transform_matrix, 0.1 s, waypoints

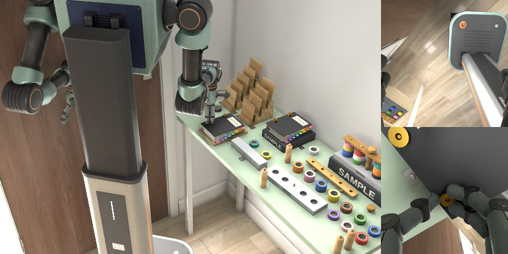R 390 -218 59, -5 -1 -100, -97 -25 5, 9, tips 0 -15 146, 12 11 146, -12 12 146. L 140 243 138, -1 1 -100, -2 -100 -1, 126, tips 0 75 145, 12 -74 147, -12 -74 147. Base. Camera -1226 -571 1206, 78 21 -58, 25 -97 -2
right matrix: 0.246 -0.968 -0.052 0.390 -0.969 -0.246 -0.007 -0.218 -0.006 0.053 -0.999 0.059; gripper: 0.009; thumb: 0.000 -0.015 0.146; index: 0.012 0.011 0.146; middle: -0.012 0.012 0.146
left matrix: 1.000 -0.022 -0.007 0.140 -0.021 -1.000 0.010 0.243 -0.007 -0.009 -1.000 0.138; gripper: 0.126; thumb: 0.000 0.075 0.145; index: 0.012 -0.074 0.147; middle: -0.012 -0.074 0.147
base: 0.000 0.000 0.000

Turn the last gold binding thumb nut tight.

right matrix: 0.271 -0.961 -0.061 0.389 -0.963 -0.271 -0.013 -0.216 -0.004 0.062 -0.998 0.061; gripper: 0.000; thumb: 0.000 -0.009 0.143; index: 0.012 0.010 0.145; middle: -0.012 0.010 0.145
left matrix: 1.000 -0.021 -0.006 0.140 -0.021 -1.000 0.010 0.242 -0.007 -0.010 -1.000 0.138
base: 0.000 0.000 -0.001
